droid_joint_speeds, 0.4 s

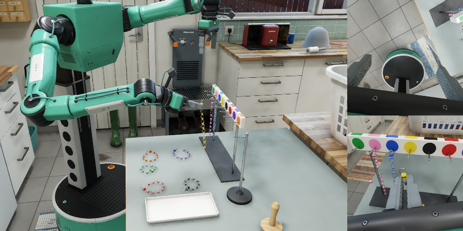R joints 47 42 -43 90 86 -37 142, 749 -185 214, 62 70 -36, 78 -61 16, 7. L joints 105 23 -91 79 -78 97 -124, 653 99 359, 0 0 -100, 0 -100 0, 110. Torso joints 717. Camera 1166 -1086 640, -45 78 -42, 87 50 1

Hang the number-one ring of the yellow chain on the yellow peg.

[-0.02, -0.14, 0.05, -0.18, 0.23, 0.11, 0.04, 0.93, 0.00, 0.00, 0.00, 0.00, 0.00, 0.00, 0.00, 0.00, -0.001]
